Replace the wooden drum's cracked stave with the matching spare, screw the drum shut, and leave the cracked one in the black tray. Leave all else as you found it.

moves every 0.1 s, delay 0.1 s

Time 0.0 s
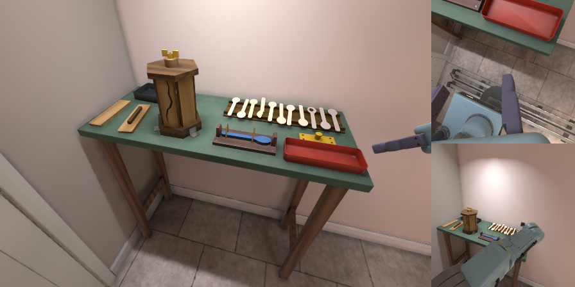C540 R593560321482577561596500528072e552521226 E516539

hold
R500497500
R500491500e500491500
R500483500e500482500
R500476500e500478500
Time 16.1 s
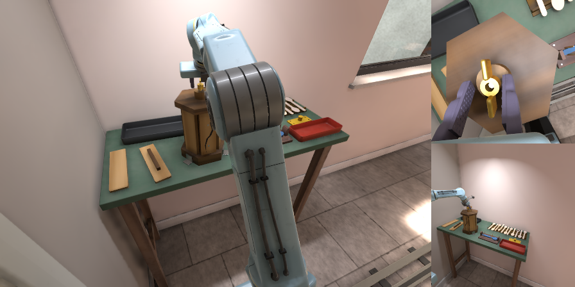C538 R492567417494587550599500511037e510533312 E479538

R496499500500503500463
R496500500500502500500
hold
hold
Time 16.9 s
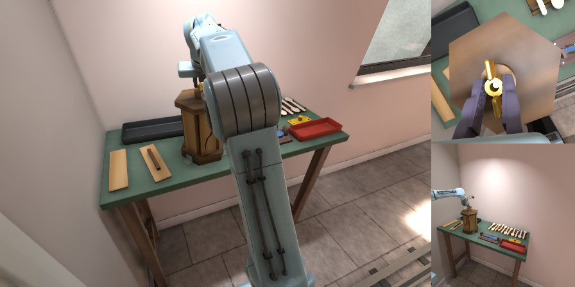C538 R491567417496587550600500509020e509533313 E479538

R500498501500487500500
R500498501500490500500
hold
R500500500500499500500
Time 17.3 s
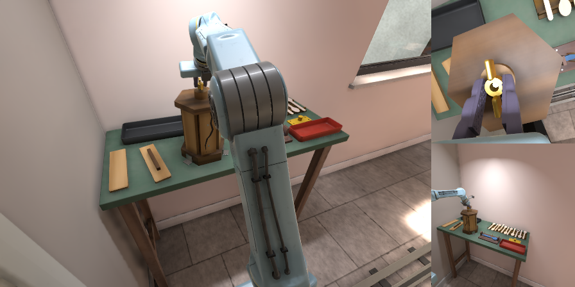C538 R491566418489587549598500522020e512533313 E479538

R500500500
hold
R500499500
R500498500
R501495500
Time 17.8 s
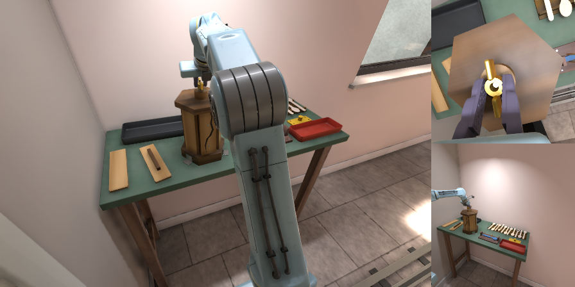C538 R491566418489587549597500522020e512533313 E479538

R508492500
R517491499
R531494498
R542500497500501501500
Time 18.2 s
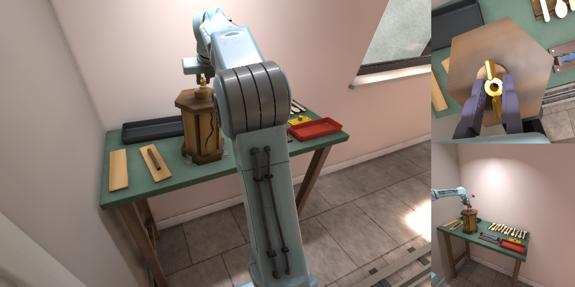C538 R495563417489587549597500522020e513532313 E479538

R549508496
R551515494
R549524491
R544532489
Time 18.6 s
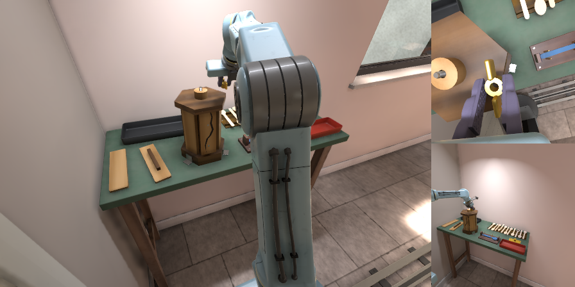C538 R515567415489586549598501521020e521529309 E479538

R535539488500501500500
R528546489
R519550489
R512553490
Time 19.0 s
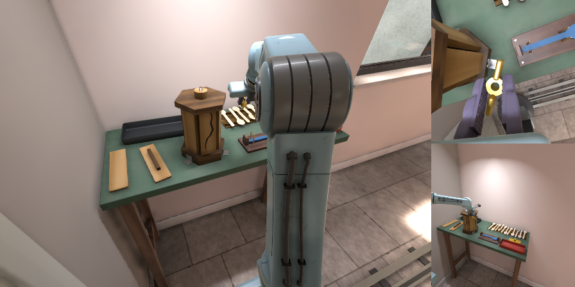C538 R531583410489586549598501521019e527527306 E479538

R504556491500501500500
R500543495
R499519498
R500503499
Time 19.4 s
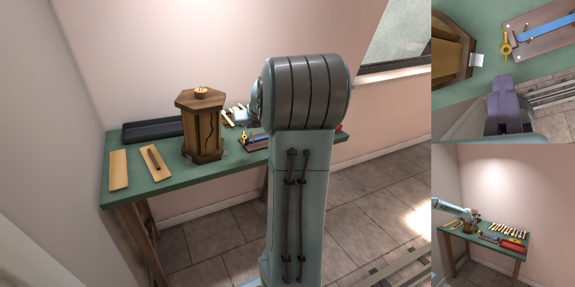C538 R534605407490586549598501520000e528528308 E479538

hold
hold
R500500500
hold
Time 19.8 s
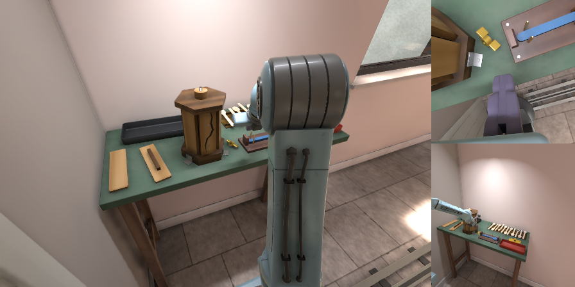C538 R534606407490586549598501520000e527528308 E479538

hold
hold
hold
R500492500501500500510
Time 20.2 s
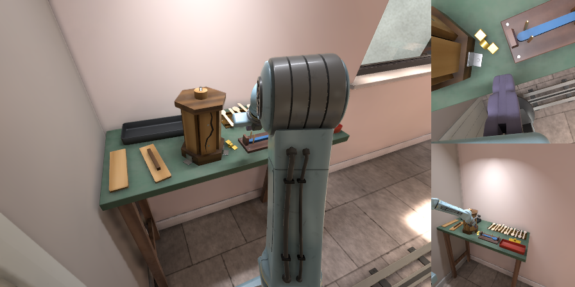C538 R534606407490586549598501520000e527528308 E479538

R499482500502500500521
R498468500503500501500
R497455501504501501529
R494447503505501501500
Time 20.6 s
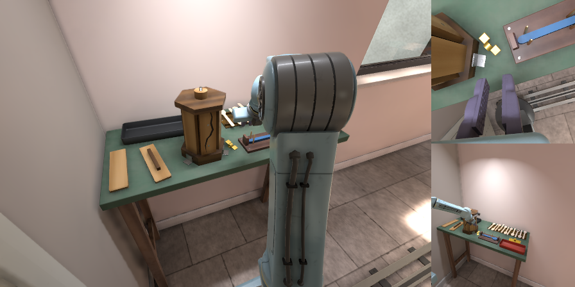C538 R533598407489585552598501520021e528527305 E479538

R487444505505500501531
R478449507506500501500
R468456509506500501515
R457467511506500501500
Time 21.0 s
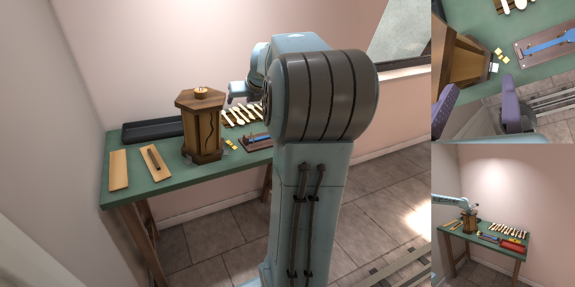C538 R528575409488580558598501519059e527525298 E479538

R450477512507500501500
R447485511507500501500
R452491508506500501500
R464495506505500501500
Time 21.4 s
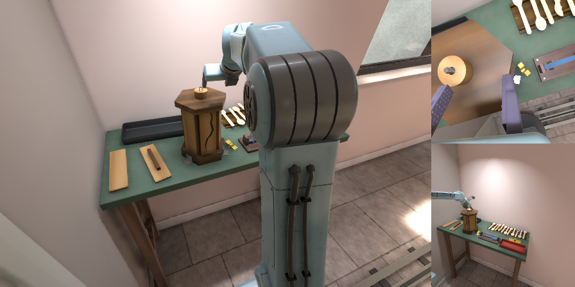C538 R507564414487574566598500519066e521525299 E479538

R477497504
R490498502502500500500
hold
R500500499
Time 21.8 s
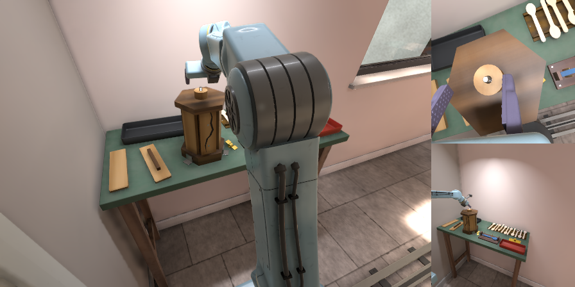C538 R496562416487571569598500519066e517526300 E479538

hold
R500501501
R499506503
R499512506
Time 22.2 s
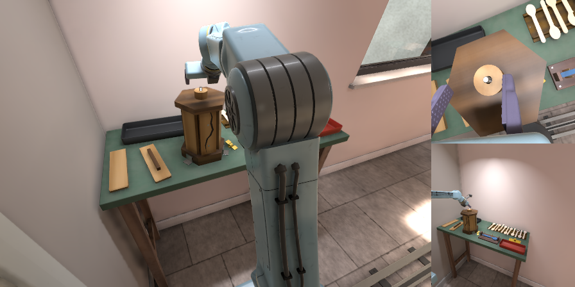C538 R496562416487570570598500519066e517526300 E479538

R498517507
R498520507
R499519504
R499515501
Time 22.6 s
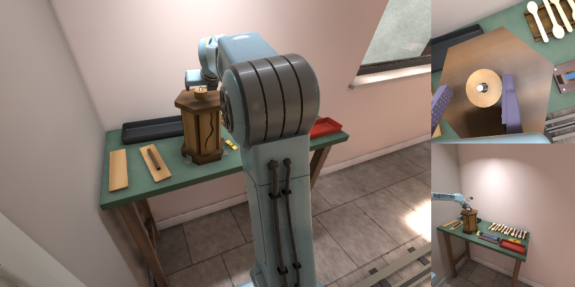C538 R495570419487571570598500519066e516528303 E479538

R499511499
R498508500
R498505500e494501500
hold
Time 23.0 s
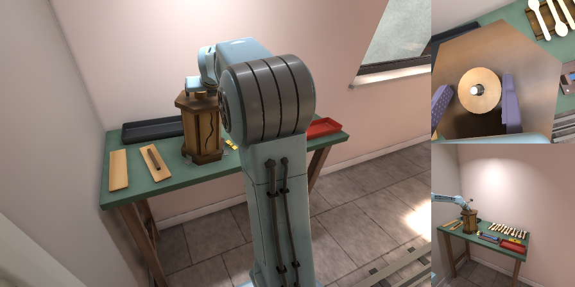C538 R495574419487571570598500519066e515528303 E479538

hold
hold
R500499500500500500460
R499499500500500500460
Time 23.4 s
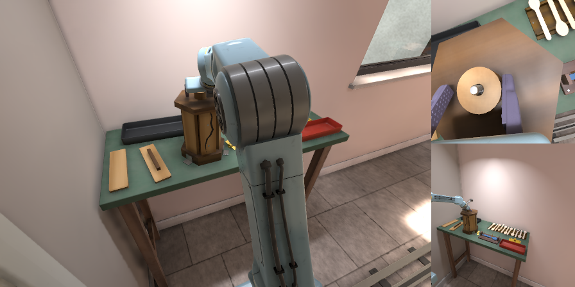C538 R494575419487571570598500519066e514528303 E479538

R500500500500500500460
R500501500500500500460
R500501500500500500490
R500501500499500500490
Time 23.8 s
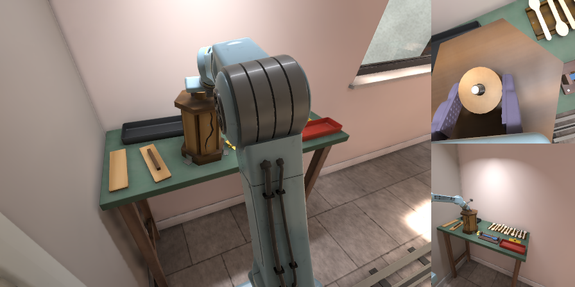C538 R494574419487570570598500519047e514528303 E479538

R500501500500500500490
hold
hold
R500501501
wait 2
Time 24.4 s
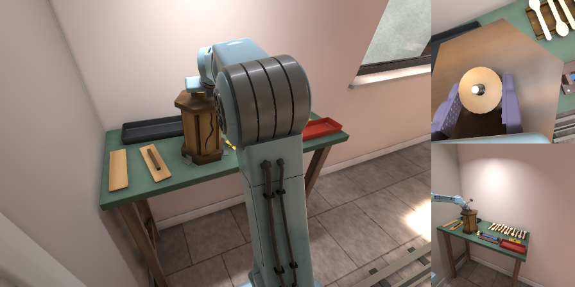C538 R494574419487570570598500519047e514528303 E479538

hold
R500500500
R500498500
R500493500e495501499
R500487500e494501498
R499480500
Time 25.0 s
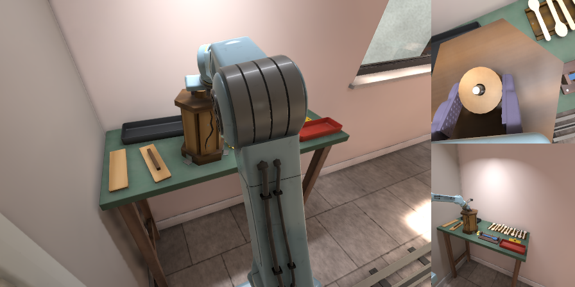C538 R494572419487571570598500519047e513528303 E479538

R501473500
R501469500
R504469501
R513474504500501500500
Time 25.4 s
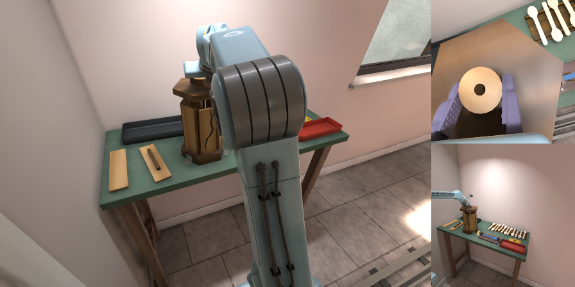C538 R494561419487571570598500519047e512528302 E479538

R525482507499502501500
R538492511500503501500
R549501514500503501500
R554508515500503500500
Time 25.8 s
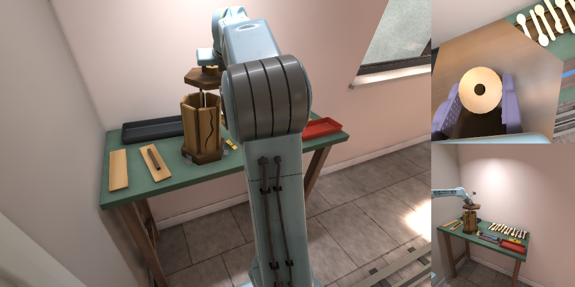C538 R507555422488571570599501516047e515529305 E479538

R556512516500504500500
R554515516500504501500
R554517516500504501500
R554519516500504500500
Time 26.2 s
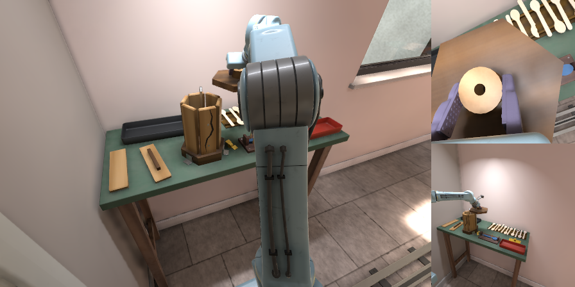C538 R531560429492571570599502510047e522530312 E479538

R552521516500504500500
R552523515500504500500
R552524515500504500500e524511521
R552525514500504500500e526513521
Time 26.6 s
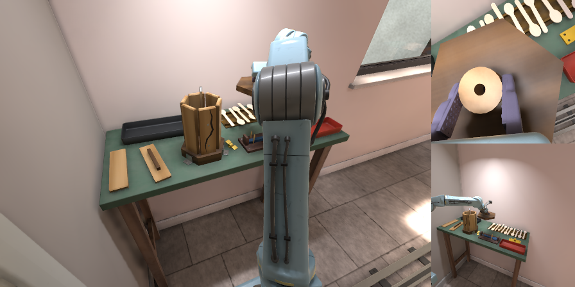C538 R554570436496571570600501504047e529535321 E479538

R551526513500505501500e525515522
R550527513500505500500
R550528512500505500500
R551529511500505500500
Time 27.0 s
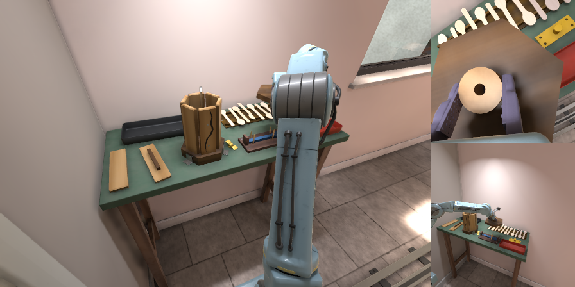C538 R577582441501572570600502497047e540541331 E479538

R551529511500505500500
R550529510501505499500
R549529509501504499500
R549529508501505500500
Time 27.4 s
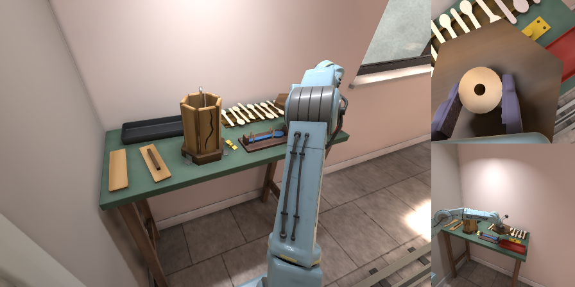C538 R599595446506571570599501490047e551551340 E479538

R550530508500505500500
R547530506500505499500
R541530504501504499500
R528531503501503499500
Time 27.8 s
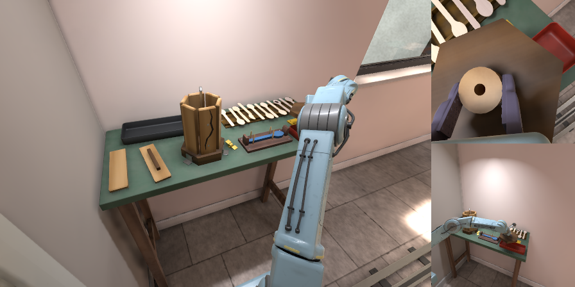C538 R620608449512571569598500483047e564564347 E479538

R517532502
R506528501500501500500
R502522499
R500515499
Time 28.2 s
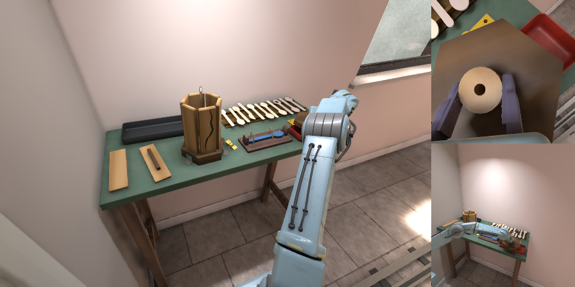C538 R626621450514571569598500480047e570572350 E479538

R500509500
R499505500
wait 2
R499503500
R499502501500500501517
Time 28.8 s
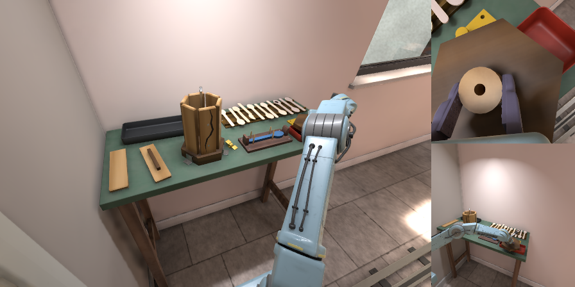C538 R627623450514570570598499480047e571573351 E479538

R499501501
hold
hold
hold
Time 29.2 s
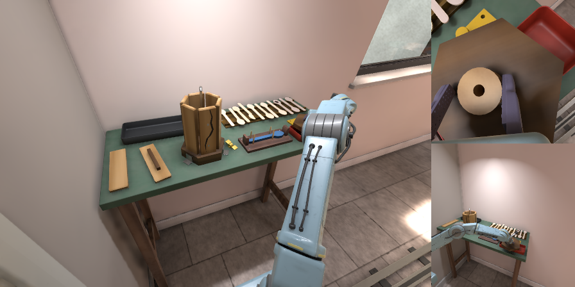C538 R626624450514571569598500480064e571573351 E479538

R501499499
R501497498
R501491497
R500485494499499499500
R493479490499496496500
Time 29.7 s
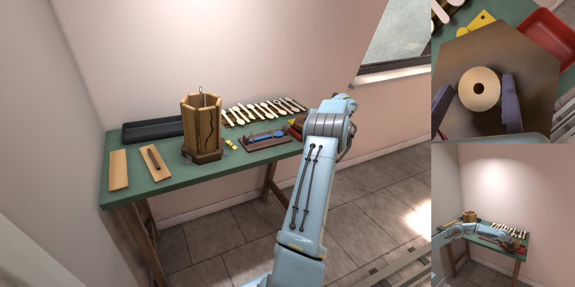C538 R627622449514570570598500480064e571572350 E479538

R483476487499493491505
R470478483498487484500
R459484480497481478500
R453489478496477474500
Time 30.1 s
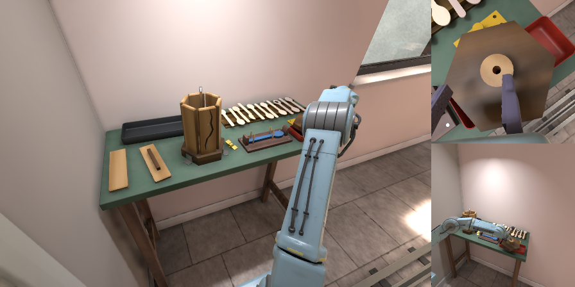C538 R620613443516570570599486492069e564559344 E479538

R449491477496476471500e479462467
R447493476496475471500e482466467
R447495476496475471500e483471468
R447497476496475471500
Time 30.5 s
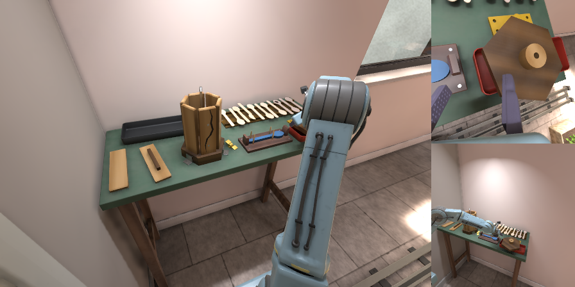C538 R598608433519567572581448527069e555543330 E479538

R447498476496474471503
R448499476497474472500
R447500476499474471500
R447499476500474471500
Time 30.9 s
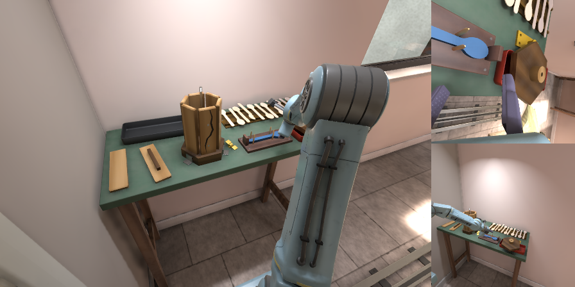C538 R575608423519562576535423554072e548533317 E479538

R446499476501474472500
R446500476503473472500
R447500477504473471500
R447499477506474471500
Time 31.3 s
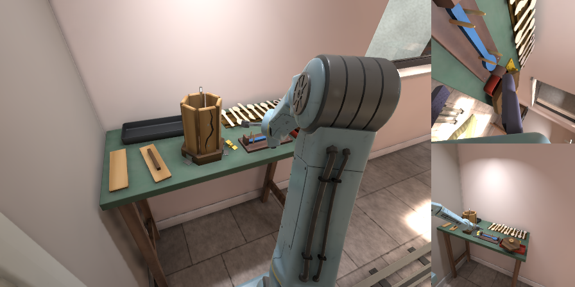C538 R551607413512553584476420555072e541528307 E479538

R446498477508474472500
R446497476510474472500
R445497476512475472500
R445495476514476472500
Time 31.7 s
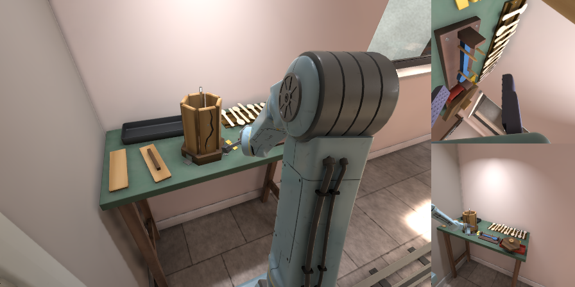C538 R527606402498541591426438526072e533525301 E479538

R445493477516476472500
R446491479518478473500
R449492481518480475500
R459496488515485481500
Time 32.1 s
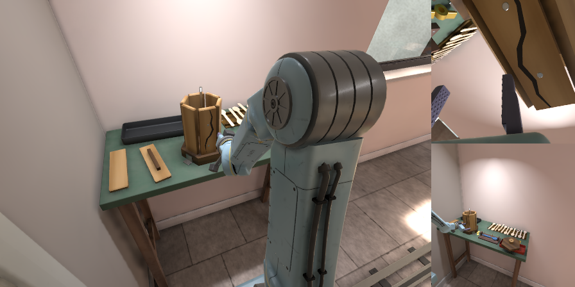C538 R503603393479524595405474485072e528525299 E479538

R470500496511489487500
R482503502506494493500
R492505504
R498503503
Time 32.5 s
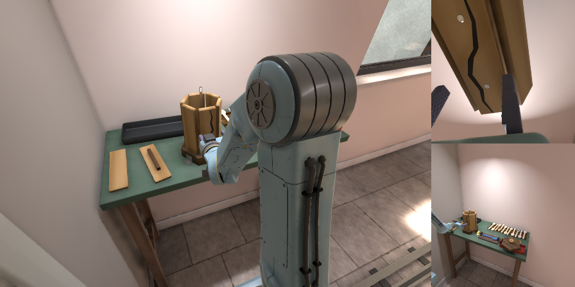C538 R489603390467514593406500466072e524526303 E479538

hold
hold
R499504506500500500500
R497508512
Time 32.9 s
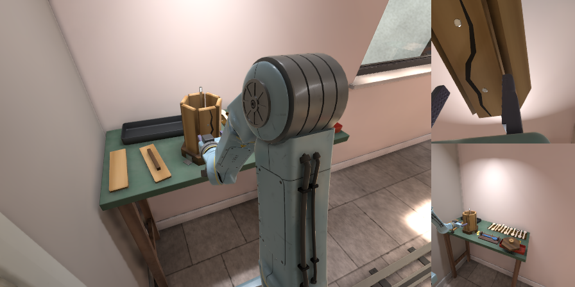C538 R489604391467514593406500466072e523527304 E479538

R497508515
R497505513
R498502510
R499501506
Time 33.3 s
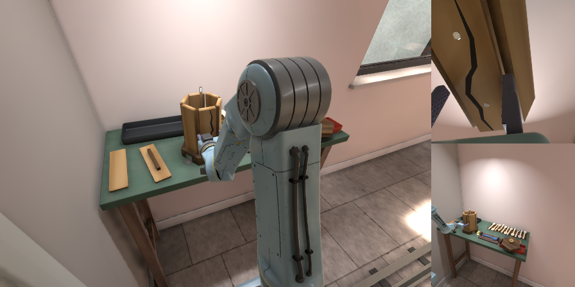C538 R487606396467514593406500466072e522530310 E479538

R501500503
hold
R501500501
R501500500500500500460
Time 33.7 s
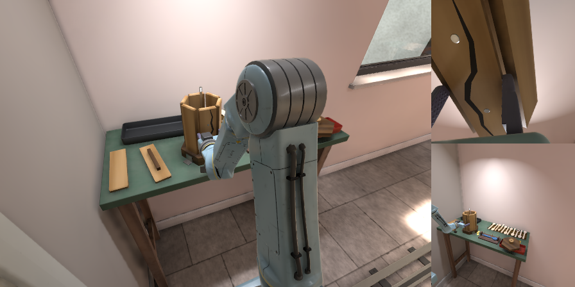C538 R487607398467514593406500466072e522530312 E479538

R500500500500500500460
R500500500500500500460
R500500500500500500490
R500500500500500500490
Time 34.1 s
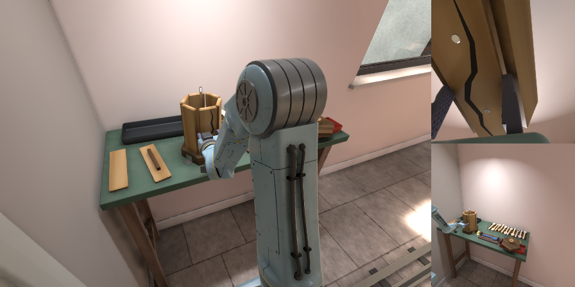C538 R488607398467514593406500466062e522530312 E479538

R500500500500500500490
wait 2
R500498500
R500495500
R500490500
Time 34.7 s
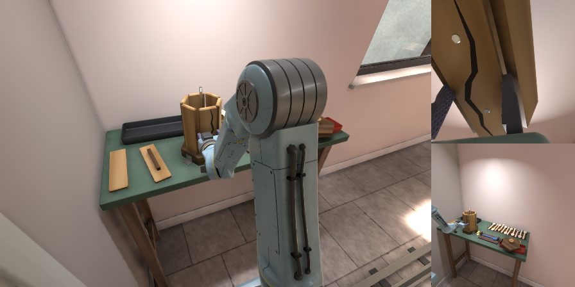C538 R488607398467514593406500466062e522530311 E479538

R500486499
R500484498
R501484497
R503486491
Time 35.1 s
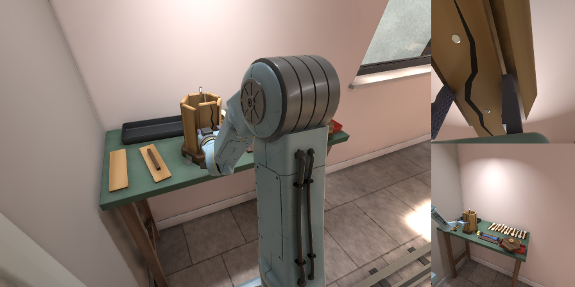C538 R488601398467514593406500466062e523528306 E479538

R505487485
R504489477500499499500
R499491471500497497500
R488495468500494494500
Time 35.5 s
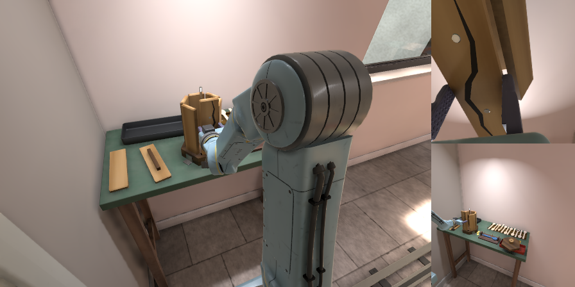C538 R489596391466514593406500466062e525525297 E479538

R476499469500491492500
R465503475500489489500
R460505481499488487500
R459505488498488486500
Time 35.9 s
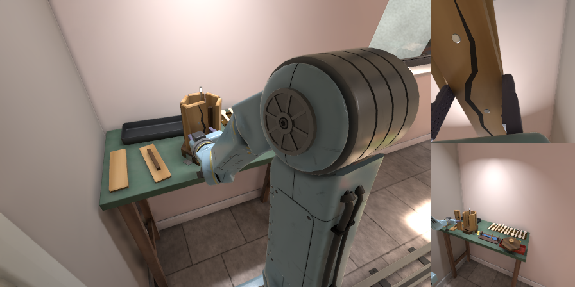C538 R480595379457519588412511455062e526522288 E479538

R459505495498489485500
R461505502498489485500
R462506507497489485500
R465505511497490485500
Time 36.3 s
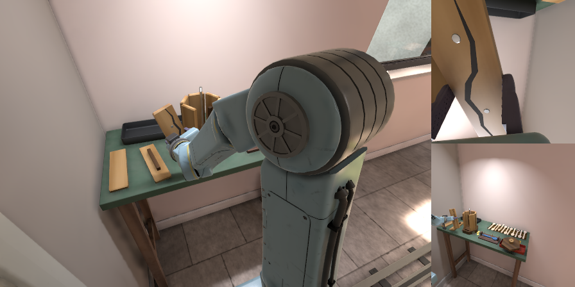C538 R462597376448533579425528440062e523523290 E479538

R466504514498490485500
R469504518499490485500
R472505520499491484500
R474505522499492484500
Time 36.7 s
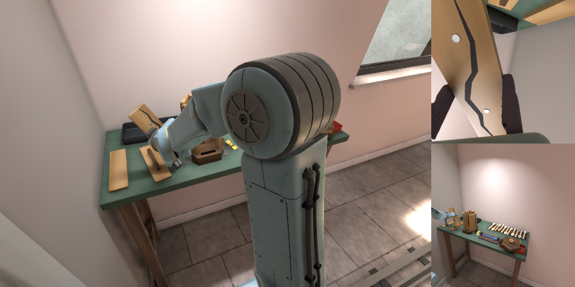C538 R447600382446548569444540428062e516526297 E479538

R475505523499492484500
R479506526500491484500
R482506527500492484500
R486507529500493483500
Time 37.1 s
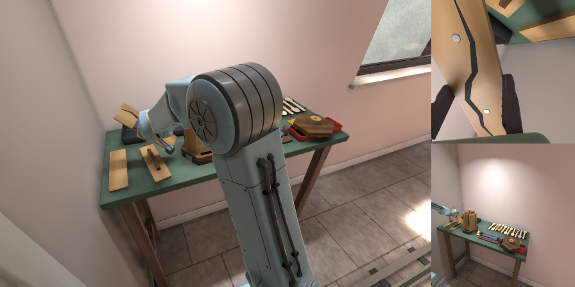C538 R436602393451562561465550421062e505531305 E479538

R488508529501493483500
R491510531501493483500
R494511532501493483500
R497514533501494484500
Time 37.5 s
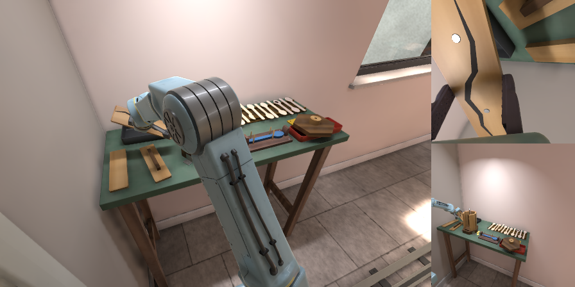C538 R431606406463574556488557418062e494540315 E479538

R501516535502494484500
R505518537502494483500
R508520538502494483500
R511522537502495484500
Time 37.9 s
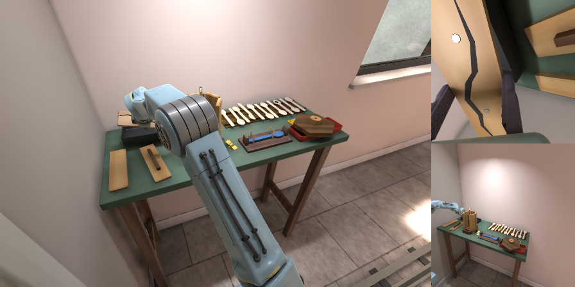C538 R431613421478581554511558419062e486553328 E479538

R512521533502495486500
R511517525501496490500
R507511516501498494500
R504504507501499497500
